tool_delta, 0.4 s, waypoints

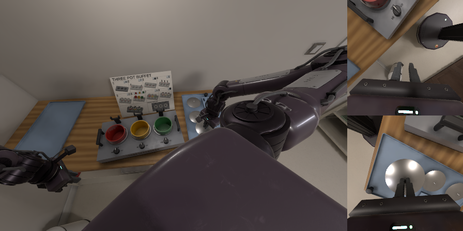R 199 623 352, 0 100 0, -58 0 82, 5. L -409 544 63, 0 100 0, 75 0 -66, 20. Base. Head -45 55. Camera 761, 0 82 57, 100 0 0

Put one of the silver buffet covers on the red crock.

R623576453500500500495 L500500500500500500500 B500500500
